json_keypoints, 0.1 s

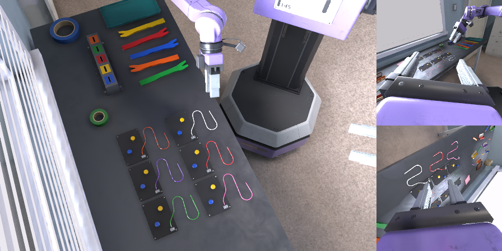R 502 -178 181, 58 29 -76, 61 46 64, 43. L 560 243 268, 12 -99 -7, -94 -9 -33, 94. Camera 1125 -1 1233, -41 -17 -90, -38 93 0
{"right": {"points": [432.6, -212.9, 272.2, 483.2, -193.0, 160.7, 521.6, -163.9, 201.0]}, "left": {"points": [545.8, 362.1, 276.1, 506.5, 238.1, 249.0, 613.8, 248.3, 286.1]}}

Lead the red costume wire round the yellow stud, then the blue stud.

{"right": {"points": [464.6, -168.9, 256.6, 517.6, -174.4, 145.3, 539.3, -126.9, 167.9]}, "left": {"points": [545.7, 362.1, 276.1, 506.3, 238.2, 249.2, 613.6, 248.4, 286.3]}}
